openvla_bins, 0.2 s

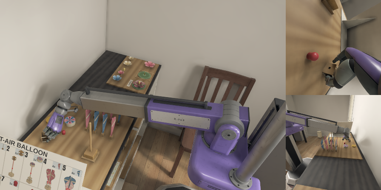R -498 212 1200, -72 60 35, 26 70 -67, 27, tips 15 16 122, 15 80 123, 6 36 87, -9 31 78, -18 32 70. Base. Camera 1026, 13 -77 -63

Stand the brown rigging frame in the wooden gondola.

128 130 129 128 128 128 76 128 126 128 127 130 128 128 128 127 128 128 130 128 128 128 128 128 128
